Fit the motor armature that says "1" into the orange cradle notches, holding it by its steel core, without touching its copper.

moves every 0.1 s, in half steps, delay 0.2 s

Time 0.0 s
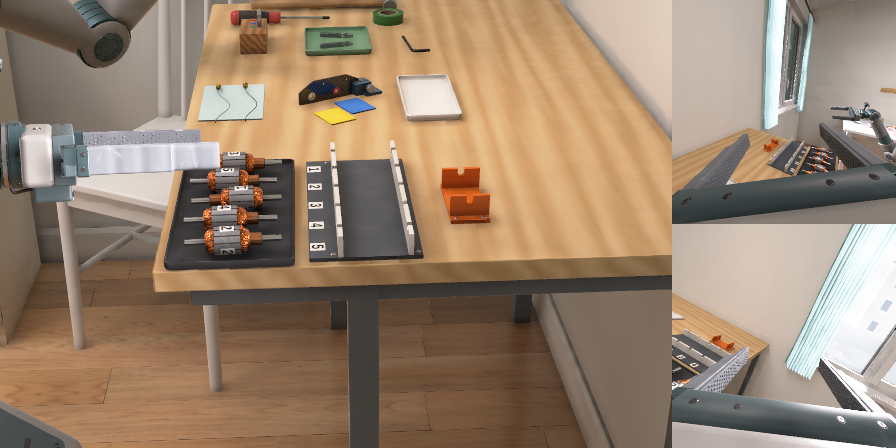C527 R473603509596507526527472408128e357664476 L474581693549507413416477451128e390643739

R498498501 L498498501
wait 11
R513498514500502506460
R529498530503504514460
R550498555505508526460
R562500570505512532460
R560504577503514535500
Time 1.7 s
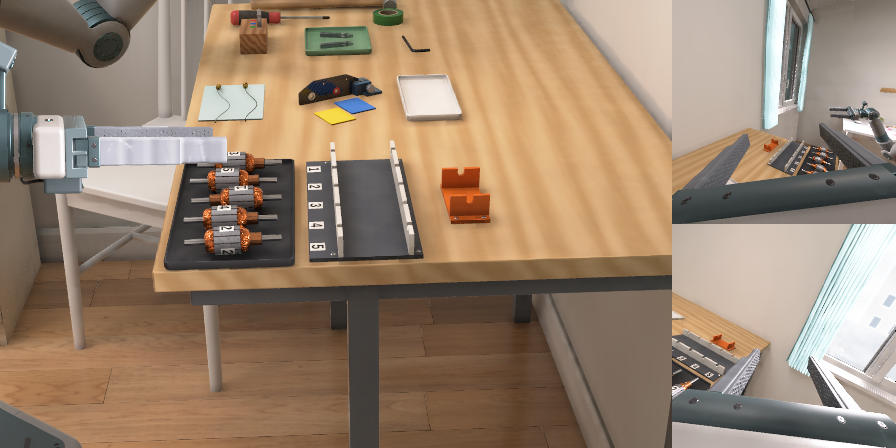C527 R476603513596512524527474407088e361662475 L474580693549507413416477451128e390643739

R549508576503514533500e635398468
R538512574505512532500e625400482
R530516576505510532500
R526522582505510532500
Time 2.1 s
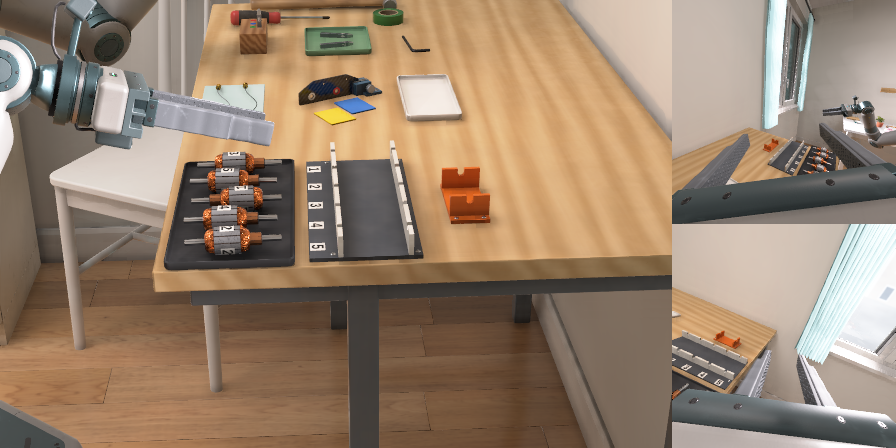C527 R487604526594530517524482404047e385648470 L474581693549507413416477451128e390643739

R519532593505510532500e634462564
R510540604505510532500e627466575
R499548613505510532500e615454570
R487552615504510530500e602446564
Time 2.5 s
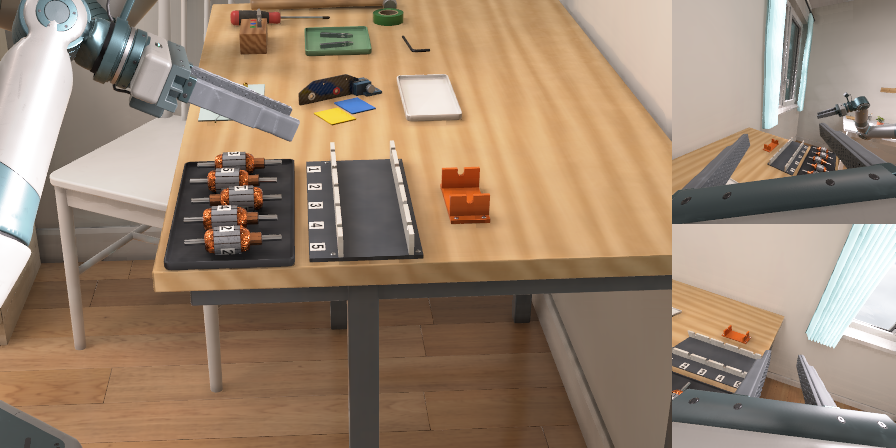C527 R492608538588545513520489403047e408637474 L474581693549507413416477450128e390643739

R474558610503510528500e588446559 L496498499
R467564607503508527500e577452558
R459568603504506524500e564458558
R452570599503504520500e557462556
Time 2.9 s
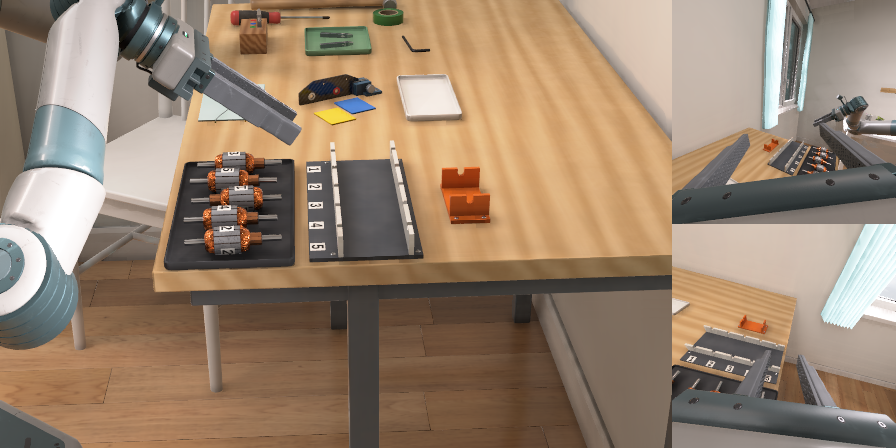C527 R490619560578562508514495401047e426629486 L474581693549507413416477451128e390643739

R445570597502504518500e555464555
R441570592503504516500e551464563
R442566583503504516500e547466562
R446558571502502512500e540466554
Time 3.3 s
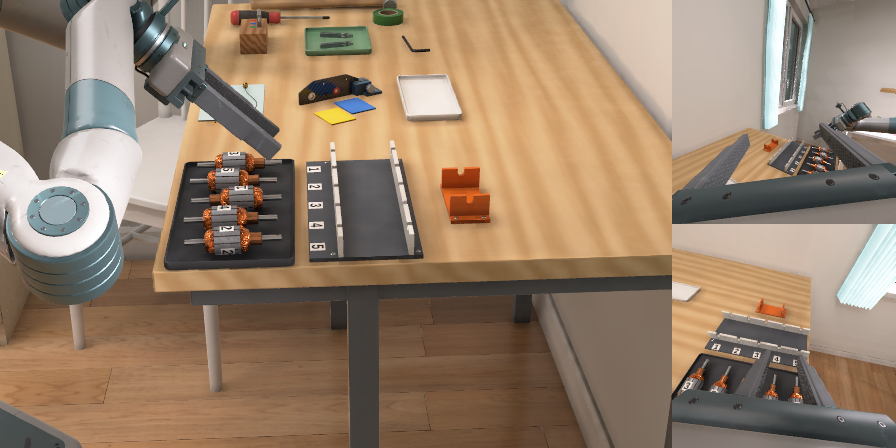C527 R482631577571570506511498401047e438621496 L474581693549507413416477451128e390643739

R456546555501502510500e533468541
R467532539e523478530
R478520522e513490519
hold
